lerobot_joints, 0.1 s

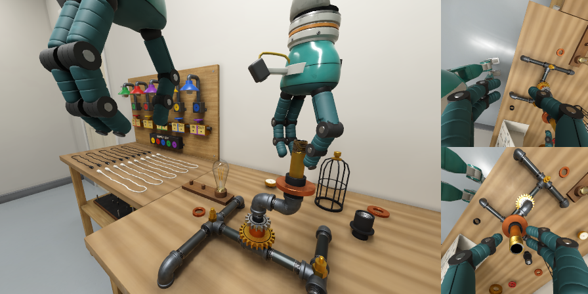R joints 97 37 -71 86 -84 94 -134, 470 -33 241, -1 0 -100, 92 40 -1, 38, tips 0 -29 146, 12 27 146, -12 27 147. L joints 96 65 -62 121 108 -96 -108, 351 151 303, 1 0 -100, 99 -13 1, 46, tips 0 32 145, 12 -31 146, -12 -31 146. Torso joints 487. Base. Head 14 15. Camera 199 23 314, 94 24 -25, 25 -97 0
{"right_j1.pos": 97.4, "right_j2.pos": 36.8, "right_j3.pos": -71.2, "right_j4.pos": 85.7, "right_j5.pos": -84.0, "right_j6.pos": 93.5, "right_j7.pos": -134.1, "right_grip.pos": 30, "right_thumb_x.pos": 0.0, "right_thumb_y.pos": -28.5, "right_thumb_z.pos": 145.6, "right_index_x.pos": 11.5, "right_index_y.pos": 26.7, "right_index_z.pos": 146.4, "right_middle_x.pos": -11.5, "right_middle_y.pos": 26.8, "right_middle_z.pos": 146.7, "left_j1.pos": 95.6, "left_j2.pos": 64.9, "left_j3.pos": -62.0, "left_j4.pos": 121.4, "left_j5.pos": 107.7, "left_j6.pos": -96.4, "left_j7.pos": -108.2, "left_grip.pos": 36, "left_thumb_x.pos": 0.0, "left_thumb_y.pos": 31.9, "left_thumb_z.pos": 145.4, "left_index_x.pos": 11.5, "left_index_y.pos": -30.8, "left_index_z.pos": 146.4, "left_middle_x.pos": -11.5, "left_middle_y.pos": -31.0, "left_middle_z.pos": 146.2, "t1.pos": 487.2, "forward.pos": 0.0, "left.pos": 0.0, "turn_left.pos": 0.0, "pan.pos": 14.3, "tilt.pos": 14.6}

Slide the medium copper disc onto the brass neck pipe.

{"right_j1.pos": 100.2, "right_j2.pos": 37.3, "right_j3.pos": -69.5, "right_j4.pos": 84.2, "right_j5.pos": -81.5, "right_j6.pos": 96.5, "right_j7.pos": -134.2, "right_grip.pos": 30, "right_thumb_x.pos": 0.0, "right_thumb_y.pos": -28.4, "right_thumb_z.pos": 145.6, "right_index_x.pos": 11.5, "right_index_y.pos": 26.9, "right_index_z.pos": 146.4, "right_middle_x.pos": -11.5, "right_middle_y.pos": 26.6, "right_middle_z.pos": 146.6, "left_j1.pos": 95.5, "left_j2.pos": 64.9, "left_j3.pos": -62.0, "left_j4.pos": 121.3, "left_j5.pos": 107.7, "left_j6.pos": -96.4, "left_j7.pos": -108.3, "left_grip.pos": 37, "left_thumb_x.pos": 0.0, "left_thumb_y.pos": 32.6, "left_thumb_z.pos": 145.3, "left_index_x.pos": 11.5, "left_index_y.pos": -30.8, "left_index_z.pos": 146.2, "left_middle_x.pos": -11.5, "left_middle_y.pos": -31.1, "left_middle_z.pos": 146.1, "t1.pos": 487.2, "forward.pos": 0.0, "left.pos": 0.2, "turn_left.pos": 0.0, "pan.pos": 14.3, "tilt.pos": 14.6}
